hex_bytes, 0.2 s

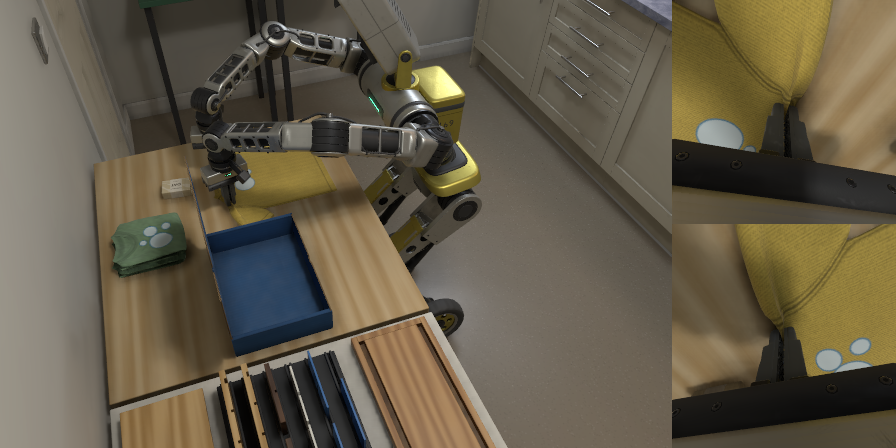R -360 1036 1261, -1 100 0, 99 1 12, 3. L -306 1036 1108, -2 100 0, -85 -2 -53, 3. Base. Camera 1052, -2 71 70, 100 2 0

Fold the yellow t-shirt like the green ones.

80A82E7408667F07D0FE08147CE7427AD7F5834FCB800800800
